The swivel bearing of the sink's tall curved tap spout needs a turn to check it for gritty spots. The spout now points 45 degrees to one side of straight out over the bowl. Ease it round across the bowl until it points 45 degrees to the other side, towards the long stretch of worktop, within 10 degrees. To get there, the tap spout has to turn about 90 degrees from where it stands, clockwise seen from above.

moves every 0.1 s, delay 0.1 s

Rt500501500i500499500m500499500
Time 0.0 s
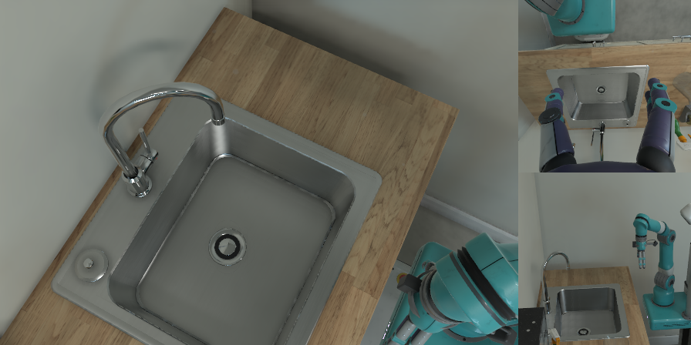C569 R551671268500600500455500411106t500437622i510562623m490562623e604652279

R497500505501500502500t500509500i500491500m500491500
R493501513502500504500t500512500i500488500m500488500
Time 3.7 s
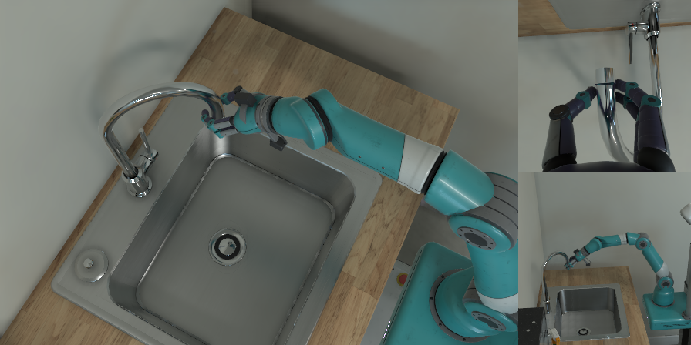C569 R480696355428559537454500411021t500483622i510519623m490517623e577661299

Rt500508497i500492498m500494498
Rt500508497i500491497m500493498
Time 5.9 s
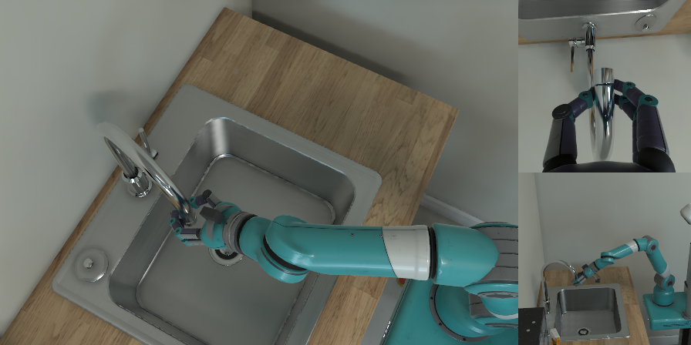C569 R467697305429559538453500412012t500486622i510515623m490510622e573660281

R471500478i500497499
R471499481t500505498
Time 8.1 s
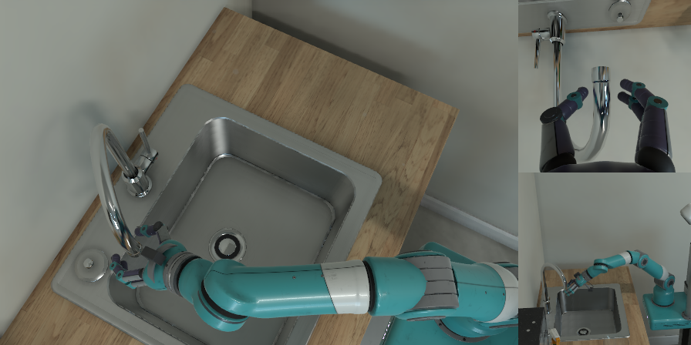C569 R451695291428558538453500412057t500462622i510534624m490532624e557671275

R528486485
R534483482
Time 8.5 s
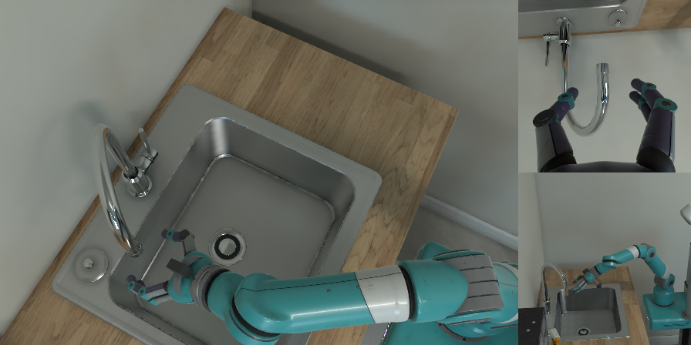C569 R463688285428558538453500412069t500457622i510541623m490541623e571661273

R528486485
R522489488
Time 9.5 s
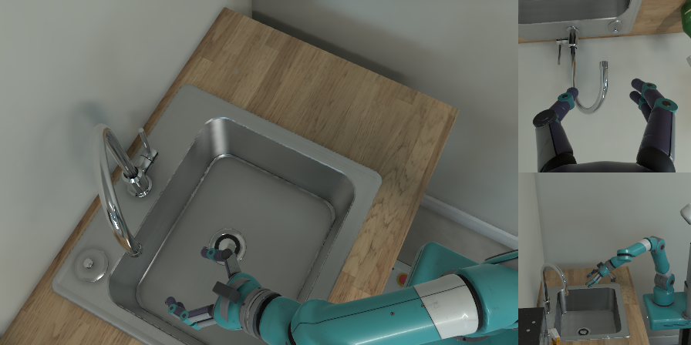C569 R476682278428559538453500412070t500457622i510541623m490541623e580657273

hold
hold
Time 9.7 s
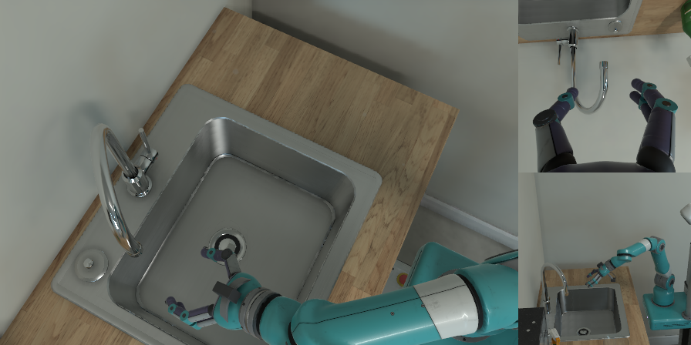C569 R476682278428559538453500412070t500457622i510541623m490541623e580657273

hold
hold
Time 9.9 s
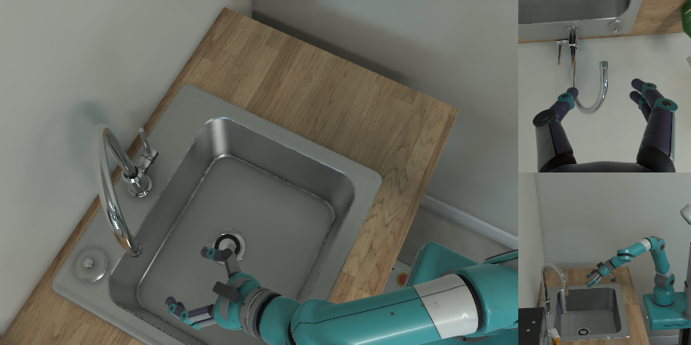C569 R476682278428559538453500412070t500457622i510541623m490541623e580657273

done
